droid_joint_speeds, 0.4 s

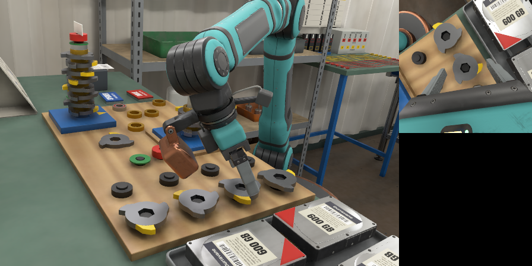R joints -45 19 82 21 96 52, 516 566 929, -45 6 -89, 15 99 0, 94. Camera 833 1107 1255, -35 -86 -38, -93 35 8

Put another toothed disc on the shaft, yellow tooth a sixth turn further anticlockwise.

[0.00, 0.01, 0.03, 0.00, -0.04, -0.01, 0.15]
